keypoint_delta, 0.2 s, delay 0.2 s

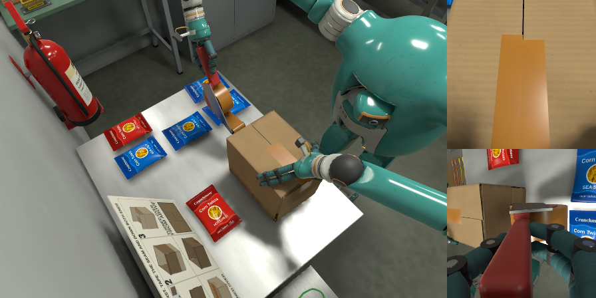R -75 675 703, 22 82 -52, -52 55 65, 16, tips 0 -18 145, 12 15 146, -12 15 146. L 150 784 425, -42 75 52, 81 5 58, 126, tips 0 102 125, 12 -102 129, -12 -103 128. Base. Camera 987, -4 86 52, 100 4 0

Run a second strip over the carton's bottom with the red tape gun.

R511513506508478482527467459t500528485i500476489m500474487 L500507499504497501502502504t500496504i500500500m500508506
